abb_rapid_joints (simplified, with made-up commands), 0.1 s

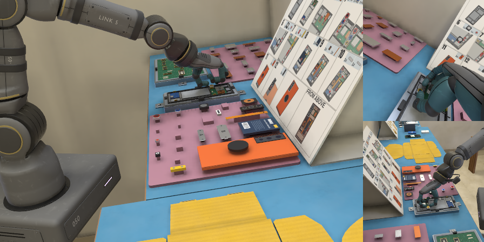R joints -16 4 20 114 10 19 15, 421 305 24, -7 33 -94, 95 32 4, 5, tips 14 26 91, 15 53 91, 5 37 62. Torso joints 367. Base. Camera 667 -633 352, -32 86 -39, 95 28 -14
MoveAbsJ [-16.3,3.7,19.5,114.4,9.5,19.0,14.9], v10, fine, tool0;
g_MoveTo 5.5;
Set_thumb [14.3,26.4,90.5];
Set_index [15.3,52.5,91.4];
Set_middle [5.0,36.5,62.2];
Set_torso [367.5];
Set_base [0.0,0.0,0.0];

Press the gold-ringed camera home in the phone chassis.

MoveAbsJ [-25.6,4.9,15.5,111.9,-24.7,22.2,44.2], v400, fine, tool0;
g_MoveTo 5.7;
Set_thumb [14.2,26.4,90.5];
Set_index [15.2,52.9,92.2];
Set_middle [4.7,36.6,62.6];
Set_base [0.2,0.2,0.0];
